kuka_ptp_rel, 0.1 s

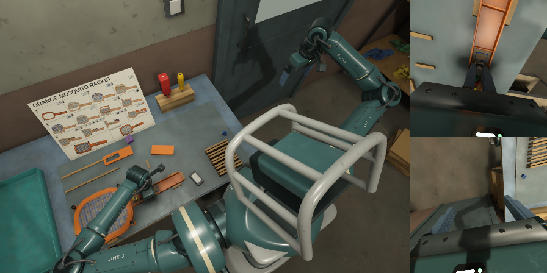R joints 126 74 -99 103 -74 113 -149, 382 -398 326, 0 0 -100, 0 100 0, 110. L joints 63 76 -84 129 -107 79 -36, 321 295 44, 0 -1 -100, -100 0 0, 14. Torso joints 381. Base. Camera 28 225 989, 38 -25 -89, -48 -88 3

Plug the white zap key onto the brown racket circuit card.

L: PTP_REL {A1 -0.13, A2 -0.01, A3 -0.05, A4 -0.13, A5 -0.02, A6 -0.21, A7 -0.13}
L: GRIP(28.8)
